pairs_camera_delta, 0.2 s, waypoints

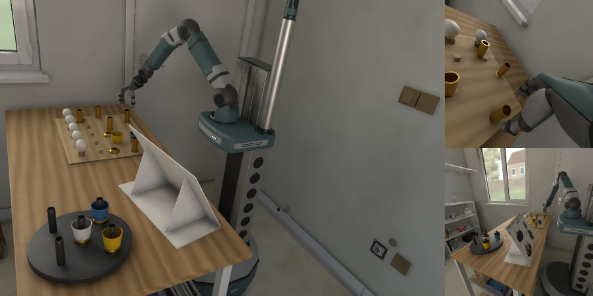R -527 -247 1849, -14 89 44, -83 -35 43, 66, tips 15 6 125, 21 88 126, 4 87 126. Base. Camera 796, 14 -88 -44

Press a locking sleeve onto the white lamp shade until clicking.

position x=-7 y=+32 z=+16 rotation rx=-0.1 ry=+0.0 rz=-0.1 grip=-21 thumb thumb_x=+0 thumb_y=+11 thumb_z=+0 index index_x=+0 index_y=-11 index_z=+0 middle middle_x=+0 middle_y=-12 middle_z=+0 | base forward=+0 left=+0 turn_left=+0.0
